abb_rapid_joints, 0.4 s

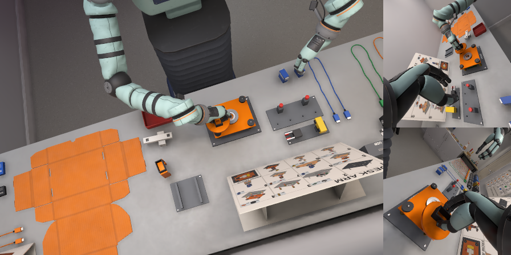R joints 48 20 -34 87 97 -98 -12, 467 -5 122, 0 -1 -100, -2 100 -1, 21, tips 13 22 104, 20 56 105, 6 56 105. L joints 60 97 -61 117 127 -51 -17, 424 295 244, 0 0 -100, -55 84 0, 30, tips 13 -18 104, 18 -61 105, 4 -61 105. Torso joints 281. Base. Camera 854 -46 1124, -36 -5 -93, 26 95 -15
T_ROB_R: MoveAbsJ [48.4,20.1,-33.8,86.9,97.0,-97.8,-11.9], vmax, fine, tool0;
T_ROB_R: g_MoveTo 21.2;
T_ROB_R: Set_thumb [13.0,22.0,104.3];
T_ROB_R: Set_index [19.8,55.9,105.0];
T_ROB_R: Set_middle [5.7,55.7,105.2];
T_ROB_L: MoveAbsJ [59.9,96.7,-60.8,117.3,127.5,-51.0,-16.6], vmax, fine, tool0;
T_ROB_L: g_MoveTo 29.9;
T_ROB_L: Set_thumb [13.1,-18.2,104.3];
T_ROB_L: Set_index [17.5,-60.8,105.1];
T_ROB_L: Set_middle [3.6,-60.6,105.0];
Set_torso [280.9];
Set_base [0.0,0.0,0.0];

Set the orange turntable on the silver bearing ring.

T_ROB_R: MoveAbsJ [48.1,14.1,-37.7,86.6,89.8,-94.4,-8.4], vmax, fine, tool0;
T_ROB_R: g_MoveTo 6.7;
T_ROB_R: Set_thumb [14.2,41.1,98.4];
T_ROB_R: Set_index [18.7,46.6,102.4];
T_ROB_R: Set_middle [4.6,45.3,101.4];
T_ROB_L: MoveAbsJ [60.0,96.6,-60.8,117.4,127.2,-51.0,-16.3], vmax, fine, tool0;
T_ROB_L: g_MoveTo 29.8;
T_ROB_L: Set_thumb [12.8,-17.7,104.3];
T_ROB_L: Set_index [17.5,-60.6,105.0];
T_ROB_L: Set_middle [3.6,-59.8,105.0];
